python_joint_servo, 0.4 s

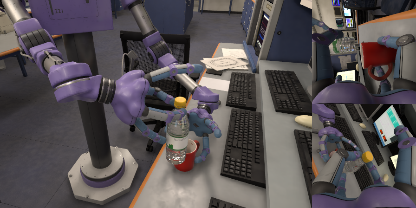R joints 55 -17 41 80 -87 41, 778 186 306, 14 91 -38, 99 -16 0, 20, tips 0 -20 177, 115 0 177, 0 19 178, -116 0 177. L joints 18 19 59 123 -69 -33, 725 258 89, 63 -75 -17, -62 -36 -70, 186, tips 0 66 177, 89 0 179, 0 -140 161, -64 1 179. Camera 1196 -50 621, -78 32 -54, 38 93 0
right.servo_j([0.961, -0.291, 0.719, 1.395, -1.517, 0.710])
right.gripper.move(0.020)
right.move_thumb(0.000, -0.020, 0.177)
right.move_index(0.115, 0.000, 0.177)
right.move_middle(0.000, 0.019, 0.178)
right.move_ring(-0.116, 0.000, 0.177)
left.servo_j([0.312, 0.339, 1.037, 2.145, -1.206, -0.578])
left.gripper.move(0.186)
left.move_thumb(0.000, 0.066, 0.177)
left.move_index(0.089, 0.000, 0.179)
left.move_middle(0.000, -0.140, 0.161)
left.move_ring(-0.064, 0.001, 0.179)

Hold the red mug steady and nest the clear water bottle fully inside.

right.servo_j([1.075, -0.342, 0.495, 1.487, -1.602, 0.600])
right.gripper.move(0.005)
right.move_thumb(0.000, 0.001, 0.164)
right.move_middle(0.002, -0.014, 0.155)
left.gripper.move(0.183)
left.move_thumb(0.000, 0.063, 0.177)
left.move_index(0.090, 0.000, 0.179)
left.move_middle(0.000, -0.139, 0.161)
left.move_ring(-0.062, 0.004, 0.179)
